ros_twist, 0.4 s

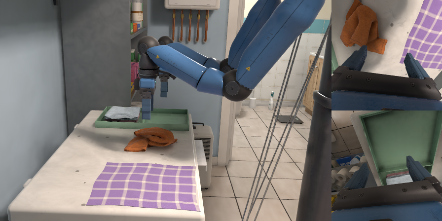R 493 -403 128, 0 0 -100, 0 100 0, 94. L 531 20 158, 0 0 -100, 0 100 0, 94. Base. Camera 424 1150 502, 4 -96 -29, -100 -5 2

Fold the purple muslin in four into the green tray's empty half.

right_twist: {linear: {x: 0.001, y: 0.101, z: -0.003}, angular: {x: 0.00, y: 0.00, z: 0.31}}
right_gripper: {position: 0.054}
left_twist: {linear: {x: -0.005, y: 0.060, z: -0.008}, angular: {x: 0.00, y: 0.00, z: -0.28}}
left_gripper: {position: 0.054}
cmd_vel: {linear: {x: 0.000, y: 0.000}, angular: {z: 0.001}}
